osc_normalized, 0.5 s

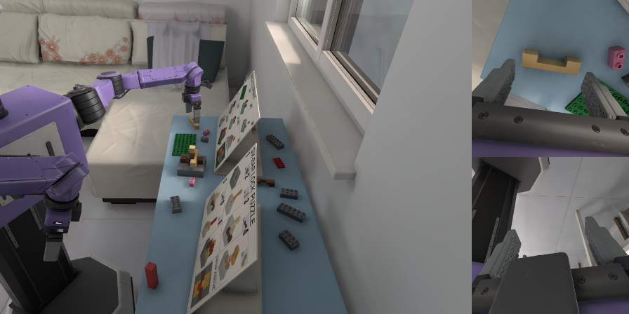R 265 -82 154, -25 -24 -94, 70 -71 0, 94. L 132 759 54, 0 0 -100, 80 -61 0, 94. Base. Camera 853 -363 822, -32 73 -60, 90 44 7

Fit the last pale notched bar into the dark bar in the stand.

[0.000, 0.000, 0.000, 0.000, 0.000, 0.000, -1.00, 0.007, 0.003, -0.090, 0.000, 0.000, 0.000, -1.00, 0.000, 0.000, 0.000]
